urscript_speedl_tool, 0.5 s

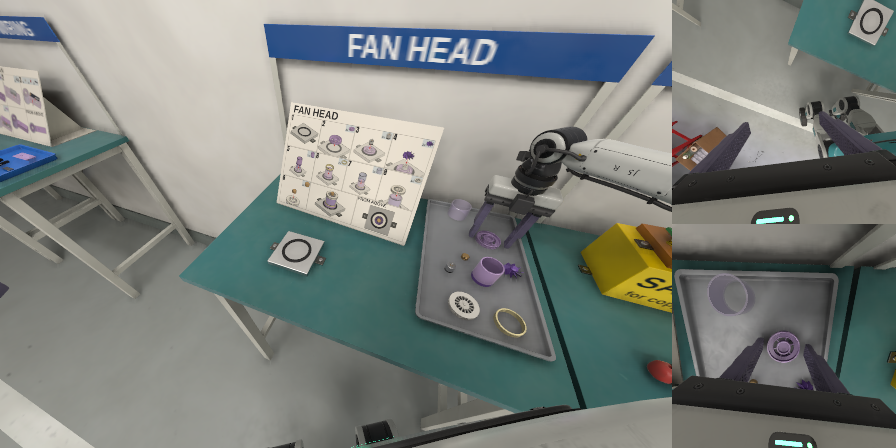R 416 452 403, 0 100 0, 89 0 -45, 75. L -391 188 87, 0 100 0, 99 0 17, 128. Base. Head -10 45. Camera 1273, 0 71 71, 100 0 0

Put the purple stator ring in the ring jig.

speedl(in_tool([0.000, 0.000, 0.000, 0.00, 0.00, 0.00]), a=5) # right
rq_move(157) # right
speedl(in_tool([0.000, 0.000, 0.000, 0.00, 0.00, 0.00]), a=5) # left
rq_move(0) # left
set_base([0.000, 0.000, 0.000])
set_head([0.00, 0.00])
